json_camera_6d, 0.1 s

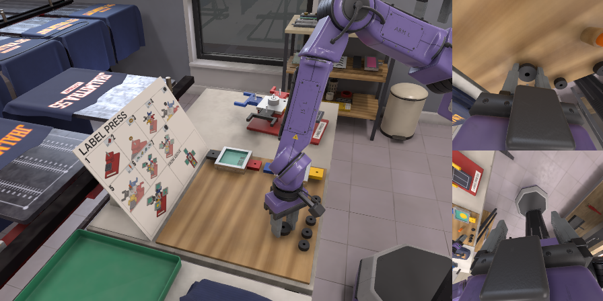R 626 -400 1022, 4 81 59, 93 -24 27, 94. L 147 197 853, 4 81 59, 88 -31 37, 36. Base. Camera 693, -4 -81 -59
{"right": {"position": [0.626, -0.400, 1.022], "rotation": [-0.354, -0.541, 0.763, 0.935, -0.236, 0.266], "gripper": 0.094}, "left": {"position": [0.147, 0.197, 0.853], "rotation": [-0.477, -0.505, 0.720, 0.878, -0.307, 0.367], "gripper": 0.036}, "base": [0.000, 0.000, 0.000]}

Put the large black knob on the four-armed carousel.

{"right": {"position": [0.627, -0.400, 1.022], "rotation": [-0.354, -0.541, 0.763, 0.935, -0.236, 0.266], "gripper": 0.094}, "left": {"position": [0.147, 0.191, 0.850], "rotation": [-0.477, -0.505, 0.719, 0.878, -0.307, 0.367], "gripper": 0.026}, "base": [0.000, 0.000, 0.000]}
